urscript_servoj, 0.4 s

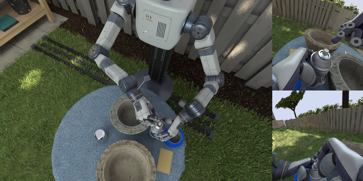R joints 61 6 -66 84 -130 34 -122, 570 238 219, -11 78 -62, 88 37 30, 0, tips 21 44 80, 18 47 124, 6 43 74, -10 40 66, -22 38 60. L joints 7 38 -2 109 57 -51 47, 570 245 102, 24 -76 -60, -95 -30 0, 57, tips 15 -10 124, 21 -81 125, 3 -83 125, -12 -81 121, -28 -78 109. Torso joints 598. Base. Camera 823 250 898, -44 -23 -87, -48 88 1
servoj([1.0668, 0.1018, -1.1460, 1.4657, -2.2748, 0.5861, -2.1239]) # right
rq_move(255) # right
set_thumb([0.021, 0.044, 0.080]) # right
set_index([0.018, 0.047, 0.124]) # right
set_middle([0.006, 0.043, 0.074]) # right
set_ring([-0.010, 0.040, 0.066]) # right
set_little([-0.022, 0.038, 0.060]) # right
servoj([0.1152, 0.6586, -0.0410, 1.9019, 1.0032, -0.8857, 0.8286]) # left
rq_move(104) # left
set_thumb([0.015, -0.010, 0.124]) # left
set_index([0.021, -0.081, 0.125]) # left
set_middle([0.003, -0.083, 0.125]) # left
set_ring([-0.012, -0.081, 0.121]) # left
set_little([-0.028, -0.078, 0.109]) # left
set_torso([0.598])
set_base([0.000, 0.000, 0.0000])

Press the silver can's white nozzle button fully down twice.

servoj([1.0189, 0.0820, -1.1570, 1.4300, -2.3072, 0.5456, -2.1454]) # right
set_index([0.017, 0.048, 0.125]) # right
set_middle([0.006, 0.043, 0.075]) # right
servoj([0.1124, 0.6574, -0.0411, 1.8989, 1.0052, -0.8809, 0.8232]) # left
rq_move(144) # left
set_thumb([0.015, -0.055, 0.111]) # left
set_index([0.020, -0.059, 0.121]) # left
set_middle([0.004, -0.062, 0.120]) # left
set_ring([-0.012, -0.075, 0.121]) # left
set_little([-0.027, -0.078, 0.109]) # left
set_torso([0.600])
